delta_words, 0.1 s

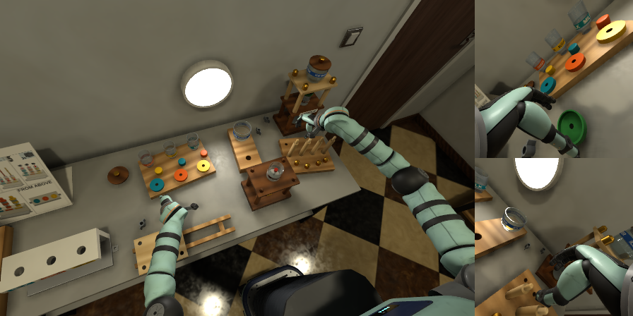R 325 732 559, 1 100 0, -36 1 93, 48, tips 13 9 104, 20 70 105, 5 70 105. L -208 912 274, -1 100 0, 65 0 -76, 77, tips 13 8 104, 20 -84 106, 4 -80 106. Base. Camera 965, 6 87 49, 100 -7 0

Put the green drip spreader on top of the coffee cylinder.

R right 0 tipaway 0 open 1t500500500i500500500m500500500 L open 3t500502500i501495499m502490499 B500500500
